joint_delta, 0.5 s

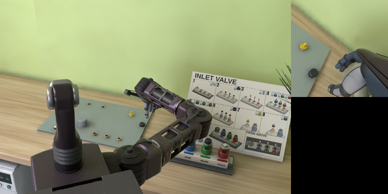R joints 88 70 -85 97 54 -82 74, 525 -414 96, 1 -1 -100, 70 -71 1, 37, tips 13 14 104, 20 64 106, 6 65 105, -8 34 56, -18 33 50. Torso joints 657. Base. Camera -566 66 877, 79 -33 -51, -36 -93 5

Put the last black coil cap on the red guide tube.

R457418490418468521547500t500500500m500501500r500500499l500500500
